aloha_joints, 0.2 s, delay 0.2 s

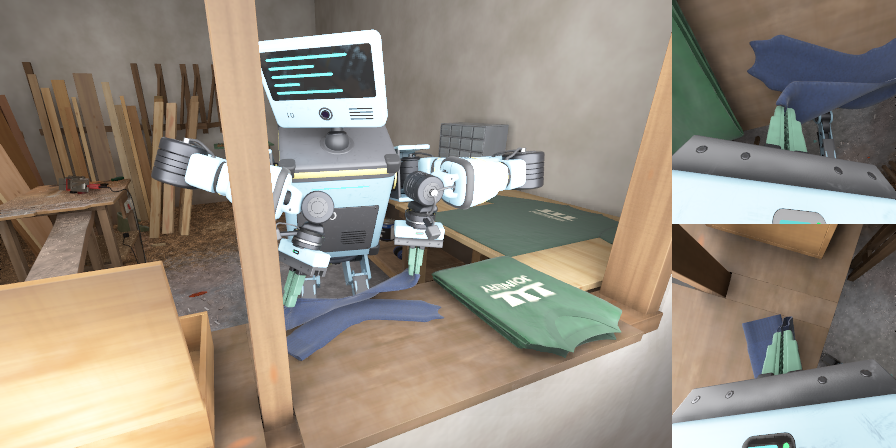R joints 143 26 -113 113 -93 90 -48, 493 -162 88, 24 -35 -90, -76 -65 5, 2. L joints 131 42 -96 124 99 -85 66, 409 147 89, -1 -5 -100, -26 -96 5, 3. Torso joints 357. Base. Camera 1113 -136 477, -93 12 -34, 14 99 -3
[2.292, 0.741, -1.667, 2.164, 1.723, -1.477, 1.149, 0.03, 2.496, 0.451, -1.974, 1.969, -1.620, 1.568, -0.838, 0.02, 0.357, 0.000, 0.000, 0.000]

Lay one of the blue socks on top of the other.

[2.227, 0.736, -1.736, 2.041, 1.637, -1.415, 1.031, 0.04, 2.398, 0.382, -2.009, 1.808, -1.697, 1.506, -0.895, 0.01, 0.357, 0.000, 0.000, 0.000]
